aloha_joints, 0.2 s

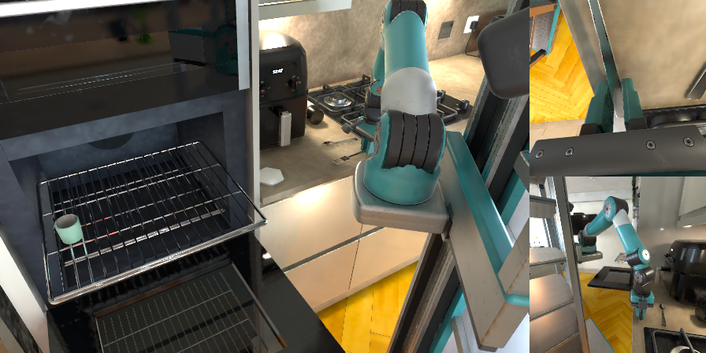R joints 89 62 92 0 27 -131, 238 -598 30, 0 0 -100, 67 -74 0, 15. Torso joints 854. Camera 378 552 704, 15 -80 -59, -98 -19 0
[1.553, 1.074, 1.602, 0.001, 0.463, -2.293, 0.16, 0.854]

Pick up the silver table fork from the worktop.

[1.518, 0.954, 1.742, -0.003, 0.444, -2.243, 0.00, 0.854]
